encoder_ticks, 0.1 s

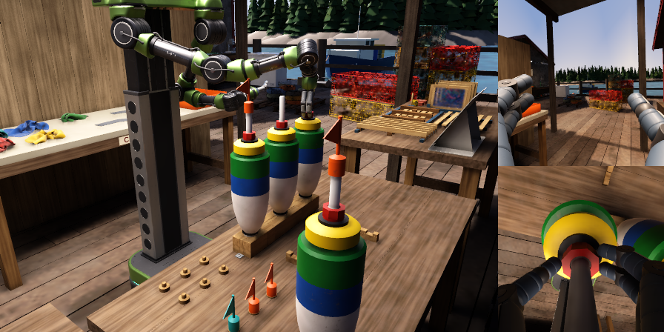R joints -24 64 43 40 -100 103, 693 120 421, 0 -1 -100, 34 -94 1, 41, tips 0 -31 145, 12 27 146, -12 27 146. L joints 0 -42 135 -102 -74 161, 176 441 470, -39 84 38, 88 46 -12, 108, tips 0 63 145, 12 -62 147, -12 -62 146. Torso joints 677. Base. Camera 1430 -1162 726, -59 73 -34, 78 63 -1
1780,2771,2535,2503,906,3221,41,0,-31,145,12,27,146,-12,27,146,2045,1568,3582,886,1202,3875,108,0,63,145,12,-62,147,-12,-62,146,677,0,0,2048

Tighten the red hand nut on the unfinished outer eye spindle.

1783,2761,2552,2511,912,3236,40,0,-28,144,12,25,147,-12,26,147,2044,1567,3583,886,1201,3874,108,0,64,145,12,-62,146,-12,-62,146,677,0,0,2048
